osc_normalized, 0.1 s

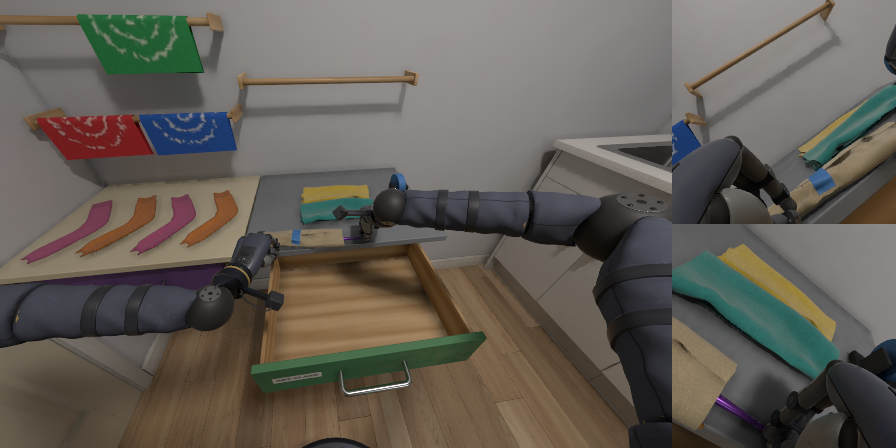R 626 -88 815, 9 0 -100, 99 7 9, 0, tips 15 41 124, 24 50 125, 6 49 125, -10 42 59, -22 40 54. L 541 155 837, 65 -16 -74, -74 10 -67, 0, tips 15 -43 124, 17 -54 125, 6 -43 69, -10 -41 61, -21 -40 55. Base. Head 0 39. Camera 136 0 1257, 78 0 -63, 0 -100 0

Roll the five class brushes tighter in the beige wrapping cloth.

[-0.003, 0.016, -0.001, 0.000, 0.000, 0.000, 1.00, 0.000, 0.000, 0.000, 0.000, 0.000, 0.000, 0.000, 0.000, 0.000, -0.006, 0.000, 0.000, 0.000, 0.000, 0.000, 0.000, 0.000, 0.000, 0.000, 0.000, 0.000, 1.00, 0.000, 0.000, 0.000, 0.000, 0.000, 0.000, 0.000, 0.000, 0.000, 0.000, 0.000, 0.000, 0.000, 0.000, 0.000, 0.000, 0.000, 0.000, 0.000, 0.000]
